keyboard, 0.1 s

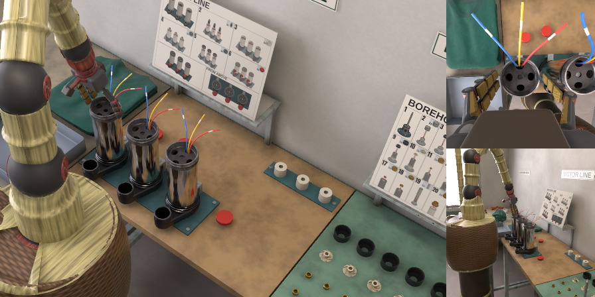R -308 1335 1397, 16 97 20, 80 -1 -61, 105. Base. Camera 1594, 3 73 68, 100 -4 0

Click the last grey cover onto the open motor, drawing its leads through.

> d1 r6 w1 k3 j2
